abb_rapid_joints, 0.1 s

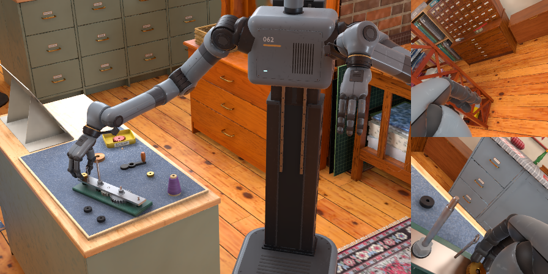R joints -15 39 24 87 39 -51 6, 411 -667 70, 0 0 -100, 87 -49 0, 17, tips 14 32 122, 25 65 124, 6 65 124, -14 43 56. L joints 43 65 -19 129 59 -98 53, 561 216 436, 0 1 -100, -100 1 0, 96, tips 17 13 122, 29 -106 123, 6 -107 125, -18 -107 121. Torso joints 720. Base. Camera 1977 252 1094, -85 -26 -45, -27 96 -3
T_ROB_R: MoveAbsJ [-15.2,39.1,24.0,87.2,38.7,-51.4,5.9], vmax, fine, tool0;
T_ROB_R: g_MoveTo 16.7;
T_ROB_R: Set_thumb [14.5,31.5,122.4];
T_ROB_R: Set_index [25.1,64.8,124.4];
T_ROB_R: Set_middle [5.6,64.7,124.2];
T_ROB_R: Set_ring [-13.6,43.2,56.2];
T_ROB_L: MoveAbsJ [42.6,64.6,-18.6,129.0,58.6,-97.8,53.5], vmax, fine, tool0;
T_ROB_L: g_MoveTo 96.0;
T_ROB_L: Set_thumb [16.9,12.7,121.9];
T_ROB_L: Set_index [29.1,-106.0,123.5];
T_ROB_L: Set_middle [5.6,-106.9,124.6];
T_ROB_L: Set_ring [-18.0,-107.0,121.0];
Set_torso [720.4];
Set_base [0.0,0.0,0.0];

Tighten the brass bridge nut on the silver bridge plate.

T_ROB_R: MoveAbsJ [-14.2,36.6,24.4,88.0,30.8,-53.1,14.6], vmax, fine, tool0;
T_ROB_R: g_MoveTo 1.8;
T_ROB_R: Set_thumb [24.7,71.3,100.9];
T_ROB_R: Set_index [23.2,43.9,116.3];
T_ROB_R: Set_middle [5.6,42.9,113.3];
T_ROB_R: Set_ring [-13.5,43.3,56.2];
T_ROB_L: MoveAbsJ [42.5,64.6,-18.5,129.1,58.6,-97.8,53.5], vmax, fine, tool0;
